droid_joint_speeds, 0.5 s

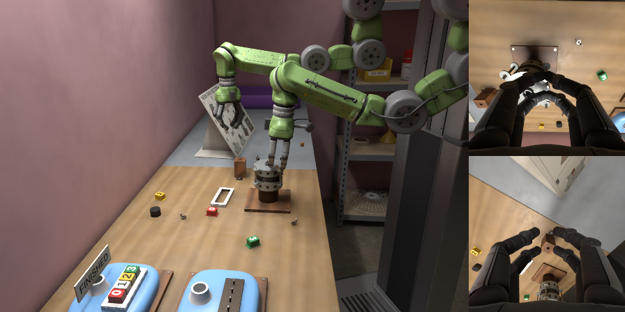R joints 20 -10 83 28 136 125 -73, 502 -353 176, 0 0 -100, -99 -16 0, 20, tips 18 -18 146, 18 18 147, -18 18 146, -18 -18 146. L joints -30 -17 56 73 129 135 47, 437 -2 149, 9 -4 -99, 38 92 0, 0, tips 19 3 144, 18 -9 146, -18 -4 144, -18 4 144. Torso joints 803. Base. Camera 768 906 563, -20 -91 -37, -97 23 -4

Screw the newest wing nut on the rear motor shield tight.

[0.00, 0.00, 0.00, 0.00, 0.00, 0.00, 0.00, 0.84, 0.000, 0.000, 0.000, 0.000, 0.000, 0.000, 0.000, 0.000, 0.000, 0.000, 0.000, 0.000, 0.08, -0.08, 0.32, -0.36, 0.21, -0.03, -2.22, 1.00, 0.000, 0.000, 0.000, 0.000, 0.000, 0.000, 0.000, 0.000, 0.000, 0.000, 0.000, 0.000, 0.000, 0.000, 0.000, 0.000]
